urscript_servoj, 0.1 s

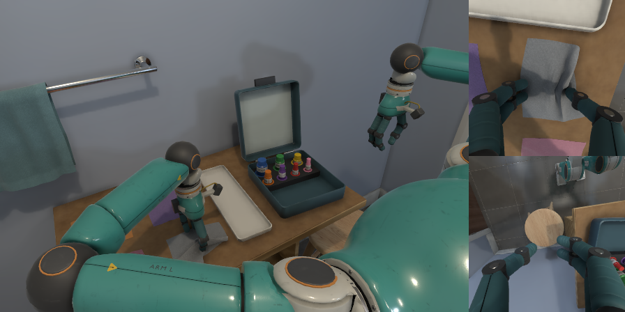R joints 124 115 -61 131 121 -101 -29, 351 -333 140, 0 1 -100, 17 98 1, 31, tips 0 -24 146, 12 23 147, -12 23 146. L joints 110 83 -65 119 -82 91 -122, 472 231 21, 1 -1 -100, -100 10 -1, 59, tips 0 38 145, 12 -38 147, -12 -38 147. Torso joints 267. Camera -40 427 593, 71 -45 -54, -56 -83 -5
servoj([2.1724, 1.9992, -1.0733, 2.2931, 2.1033, -1.7591, -0.5144]) # right
rq_move(193) # right
set_thumb([0.000, -0.024, 0.146]) # right
set_index([0.012, 0.023, 0.147]) # right
set_middle([-0.012, 0.023, 0.146]) # right
servoj([1.9173, 1.4428, -1.1274, 2.0843, -1.4390, 1.5833, -2.1304]) # left
rq_move(136) # left
set_thumb([0.000, 0.038, 0.145]) # left
set_index([0.012, -0.038, 0.147]) # left
set_middle([-0.012, -0.038, 0.147]) # left
set_torso([0.267])

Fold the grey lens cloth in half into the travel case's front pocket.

rq_move(192) # right
set_thumb([0.000, -0.025, 0.146]) # right
set_index([0.012, 0.023, 0.146]) # right
set_middle([-0.012, 0.024, 0.146]) # right
servoj([1.9159, 1.4463, -1.1257, 2.0926, -1.4376, 1.5823, -2.1263]) # left
rq_move(150) # left
set_thumb([0.000, 0.034, 0.145]) # left
set_index([0.012, -0.035, 0.147]) # left
set_middle([-0.012, -0.035, 0.147]) # left
